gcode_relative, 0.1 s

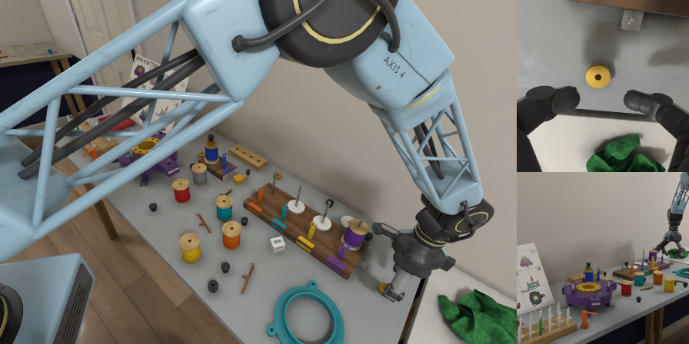R 121 -773 54, 1 -1 -100, 65 -76 1, 46, tips 0 -37 158, 30 125 157, 0 33 161, -30 124 157. Base. Camera -113 -321 645, 75 -22 -63, -22 -97 8

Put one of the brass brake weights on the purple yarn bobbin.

G91 G1 X0.0 Y0.0 Z0.0 A0.0 B0.0 C0.0 S42.3
M100 (thumb) 0.0 -2.0 2.3
M100 (middle) 0.0 -4.7 -1.9
